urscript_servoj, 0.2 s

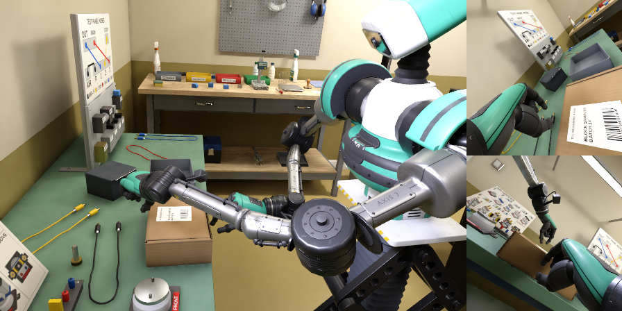R joints 21 48 -78 121 -65 -74 102, 409 -95 40, 78 2 -63, 63 2 78, 7, tips 15 31 124, 16 62 126, 6 44 74, -10 40 66, -21 39 60. L joints 66 14 -69 64 86 -32 -30, 610 -111 105, 20 -35 -91, -45 80 -41, 9, tips 15 -29 124, 15 -64 125, 6 -44 75, -10 -40 66, -21 -39 60. Torso joints 312. Base. Camera 512 679 570, -15 -91 -38, -99 14 6
servoj([0.3686, 0.8295, -1.3694, 2.1051, -1.1314, -1.2866, 1.7760]) # right
rq_move(236) # right
set_thumb([0.015, 0.031, 0.124]) # right
set_index([0.016, 0.062, 0.126]) # right
set_middle([0.006, 0.044, 0.074]) # right
set_ring([-0.010, 0.040, 0.066]) # right
set_little([-0.021, 0.039, 0.060]) # right
servoj([1.1479, 0.2413, -1.2105, 1.1199, 1.4935, -0.5565, -0.5154]) # left
rq_move(230) # left
set_thumb([0.015, -0.029, 0.124]) # left
set_index([0.015, -0.064, 0.125]) # left
set_middle([0.006, -0.044, 0.075]) # left
set_ring([-0.010, -0.040, 0.066]) # left
set_little([-0.021, -0.039, 0.060]) # left
set_torso([0.312])
set_base([0.000, 0.000, 0.0000])

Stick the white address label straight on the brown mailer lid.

servoj([0.3810, 0.8185, -1.3578, 2.0739, -1.1164, -1.2643, 1.7865]) # right
set_index([0.015, 0.062, 0.125]) # right
set_middle([0.006, 0.044, 0.075]) # right
set_little([-0.021, 0.039, 0.059]) # right
rq_move(228) # left
set_middle([0.006, -0.043, 0.075]) # left
set_little([-0.021, -0.039, 0.059]) # left
